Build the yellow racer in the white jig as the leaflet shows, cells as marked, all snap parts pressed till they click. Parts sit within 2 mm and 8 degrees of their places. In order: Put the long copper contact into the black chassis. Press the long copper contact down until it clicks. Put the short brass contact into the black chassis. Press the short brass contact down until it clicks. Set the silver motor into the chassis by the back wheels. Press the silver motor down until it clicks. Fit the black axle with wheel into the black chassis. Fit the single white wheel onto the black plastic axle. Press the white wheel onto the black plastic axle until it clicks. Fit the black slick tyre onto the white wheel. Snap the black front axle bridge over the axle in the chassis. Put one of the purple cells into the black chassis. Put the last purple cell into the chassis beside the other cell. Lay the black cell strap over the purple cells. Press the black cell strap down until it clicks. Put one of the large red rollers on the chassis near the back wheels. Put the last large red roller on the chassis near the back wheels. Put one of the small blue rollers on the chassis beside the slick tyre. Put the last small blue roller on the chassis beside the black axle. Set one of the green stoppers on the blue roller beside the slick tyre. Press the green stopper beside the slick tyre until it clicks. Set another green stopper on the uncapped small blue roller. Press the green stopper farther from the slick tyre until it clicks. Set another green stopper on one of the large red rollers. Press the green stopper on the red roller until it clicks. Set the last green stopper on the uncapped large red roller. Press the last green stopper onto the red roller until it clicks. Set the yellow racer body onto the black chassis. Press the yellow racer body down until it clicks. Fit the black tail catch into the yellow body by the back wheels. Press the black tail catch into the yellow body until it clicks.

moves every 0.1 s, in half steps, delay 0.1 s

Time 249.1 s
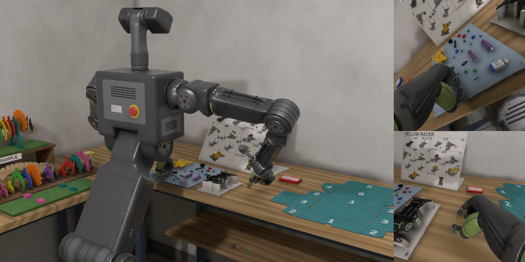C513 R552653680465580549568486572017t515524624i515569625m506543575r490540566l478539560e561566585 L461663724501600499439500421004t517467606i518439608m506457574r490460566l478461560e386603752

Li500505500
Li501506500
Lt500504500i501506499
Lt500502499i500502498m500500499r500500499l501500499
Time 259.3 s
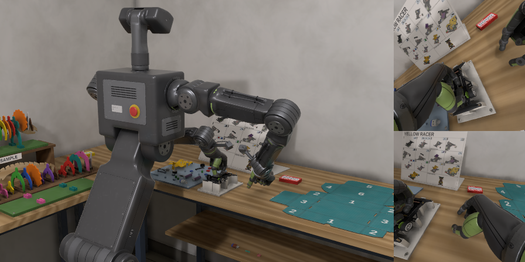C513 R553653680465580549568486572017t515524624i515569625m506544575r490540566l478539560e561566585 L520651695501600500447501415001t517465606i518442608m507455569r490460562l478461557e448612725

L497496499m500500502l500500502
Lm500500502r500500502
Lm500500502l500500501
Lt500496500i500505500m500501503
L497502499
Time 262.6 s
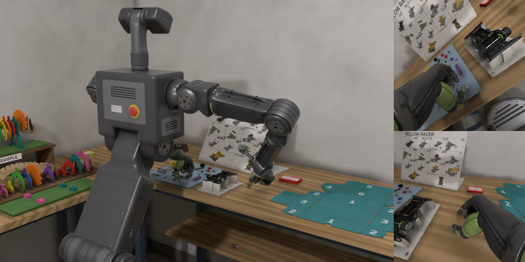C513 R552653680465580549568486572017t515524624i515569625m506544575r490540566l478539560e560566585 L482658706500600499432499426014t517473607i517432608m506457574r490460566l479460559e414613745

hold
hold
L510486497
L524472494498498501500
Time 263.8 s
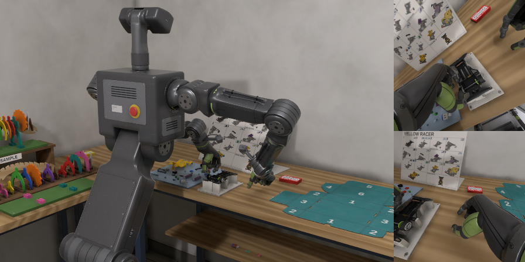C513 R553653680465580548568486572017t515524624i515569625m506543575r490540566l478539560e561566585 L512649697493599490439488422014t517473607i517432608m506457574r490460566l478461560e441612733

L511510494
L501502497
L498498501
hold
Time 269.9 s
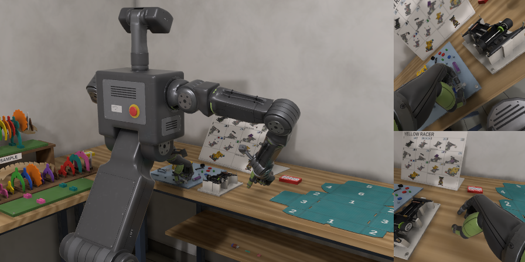C513 R553653680465580549568486572017t515524624i515569625m506544575r490540566l478539560e560566585 L482663707501600499432500427007t517469607i518439608m506457574r490460566l478461560e411614745

Lt500494497i501506497
Li501506497m500500497r500500497
Lt500493497i501508497m500500497r500500497l501499497
Lm500500497
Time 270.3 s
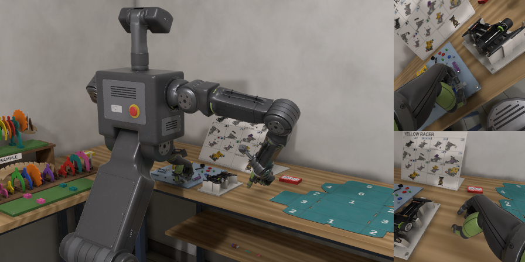C513 R552653680465580549568486572017t515524624i515569625m506543575r490540566l478539560e560566585 L482663707501600499432500427006t518469606i518439608m506457571r490460563l479461557e411614745

Lm500500497r500500497
L498498501i501509496m500500497r500500497l500500498
L500490500
L504478498m500500497r500499497l500500498
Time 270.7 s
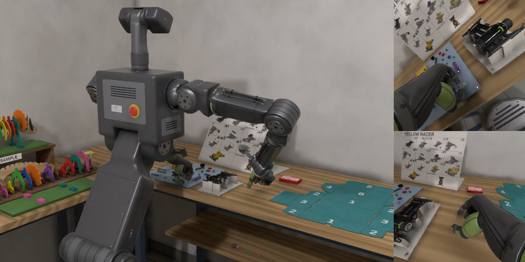C513 R552653680465580549568486572017t515524624i515569625m506543575r490540566l478539560e560566585 L482663707501600499432500427006t518468606i518439608m506457568r490460560l479460554e411614745

L522466491500498500500e535498498
L543458482e560498489
L562452476500496500500m500499498r499499499l500499499e579500479
L577448471500494500500e590498469
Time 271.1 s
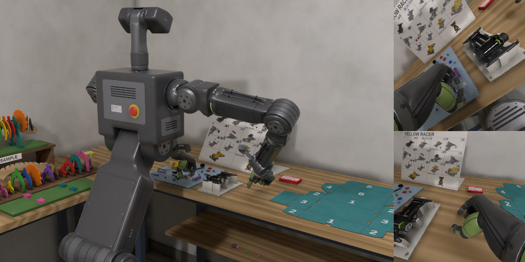C513 R552653680465580549568486572017t515524624i515569625m506544575r490540566l478539560e560566585 L487656705501600499432500426006t518469607i518439608m506457565r490459557l479460552e418613744

L586452466499494498500e596494459
L590460464501494497500m500499499r500498499l500499499e593490453
L582478466e579492452
L571494472499496498500e561492457
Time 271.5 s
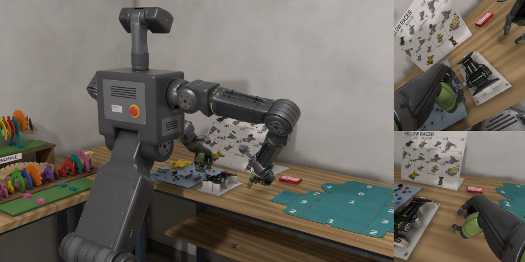C513 R553653680465580548568486572017t515524624i515569625m506544575r490540566l478539560e560566585 L506647698502600499436501423007t518469607i518439608m506455563r490458556l478459551e438612735

L544514484
L515528494
L501522497
hold
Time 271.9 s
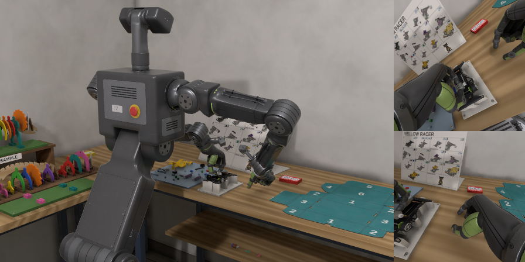C513 R553653680465580549568486572017t515524624i515569625m506544575r490540566l478539560e560566585 L517649694502600499437501422007t518469607i518439608m506455563r490457556l478458551e446612729

hold
hold
hold
L496498500496498500500
L496500500488498499500
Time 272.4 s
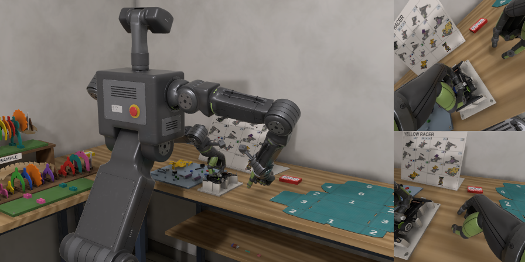C513 R553653680465580549568486572017t515524624i515569625m506543575r490540566l478539560e560566585 L517650694502600499437501422007t518469607i518439608m506455563r490457556l478458551e445612728

L496502500488498499500
L498506501
L498506501497500499500
L497504499
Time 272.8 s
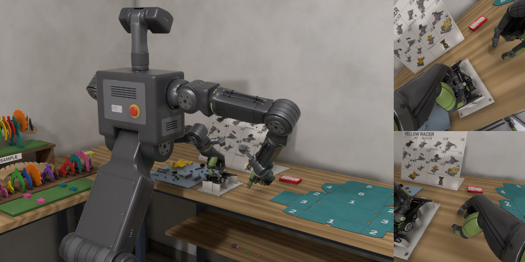C513 R553653680465580548568486572017t515524624i515569625m506544575r490540566l478539560e560566585 L517651693503600492438496422007t518469607i518439608m506455563r490457556l478458551e443613729

hold
L497500499
L497502499
L497498499
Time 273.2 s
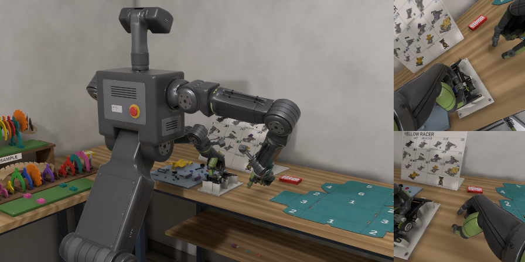C513 R553653680465580549568486572017t515524624i515569625m506544575r490540566l478539560e560566585 L517652693503600492438495422007t518469607i518439608m506455563r490457556l478458551e443614729

hold
hold
hold
hold
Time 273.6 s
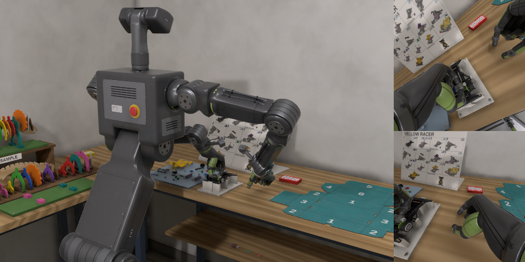C513 R553653680465580549568486572017t515524624i515569625m506544575r490540566l478539560e560566585 L517652693503600492438495422007t518469607i518439608m506455563r490457556l478458551e443614729

hold
Lt499494497i501508496
Lt500497499i501503499
Lt500501500i500499500
Lt501503500i500497500
Lt500505501i499496500
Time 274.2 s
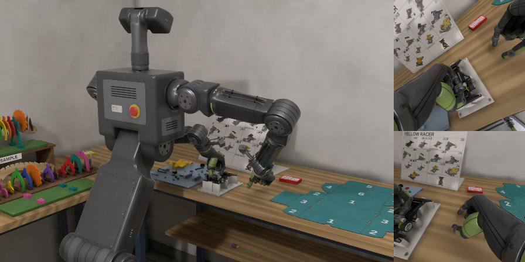C513 R553653680465580549568486572017t515524624i515569625m506544575r490540566l478539560e560566585 L517652693503600492438495422007t518469607i518439608m506455563r490457556l478458551e443614729

Lt500503500i499496500m500500501r500501501l500500501
hold
Li500498500r500500501
Li500498500
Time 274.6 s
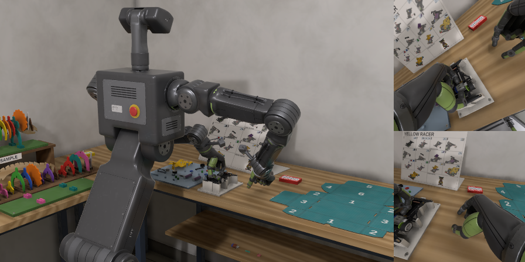C513 R553653680465580549568486572017t515524624i515569625m506544575r490540566l478539560e560566585 L517652693503600492438495422013t518473607i517435608m506455563r490458557l478458551e443614729

L498492501i500499500m500501504r500500502l501502502
L496486502t500499500i500501500m500502507r500500504l500501503
Li500501500m500502508r500502506l501502505
Lm500500506l500500504
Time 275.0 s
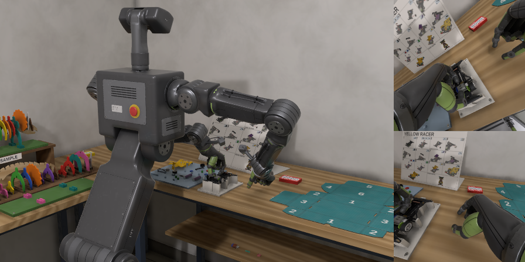C513 R553653680465580549568486572017t515524624i515569625m506544575r490540566l478539560e560566585 L517650694503600492438495422012t518472607i517434608m506457569r490458560l478460554e443614729

Lm500500504r500501502
Lr500500502l500500502
Lt500497500i501504500r500501503l501501503
Lt500495500i501505500
Li501505500
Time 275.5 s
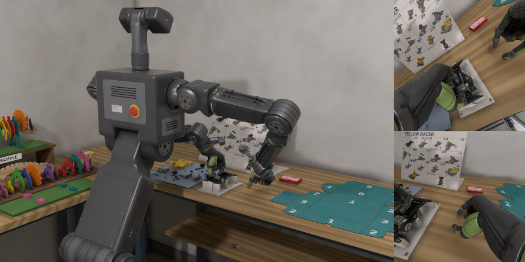C513 R553653680465580549568486572017t515524624i515569625m506543575r490540566l478539560e560566585 L517650694503600492438495422011t518471607i518435608m506457574r490459564l478460558e443613729

Li500505500
Li500505500
Lt499499500i500505500
Lt500498500i501505500
